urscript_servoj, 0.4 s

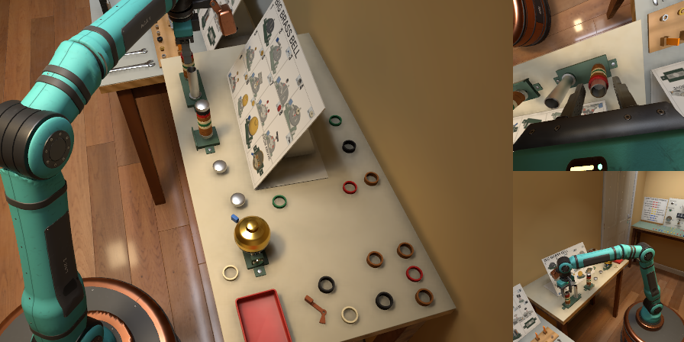R joints -34 15 80 0 84 58, 686 419 106, 0 0 -100, 40 91 0, 51. Camera 266 -535 959, 33 48 -81, 82 -57 0
servoj([-0.5910, 0.2645, 1.4044, -0.0003, 1.4716, 1.0069])
rq_move(138)

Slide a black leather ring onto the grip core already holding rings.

servoj([-0.5510, 0.2224, 1.3550, -0.0003, 1.5627, 0.9212])
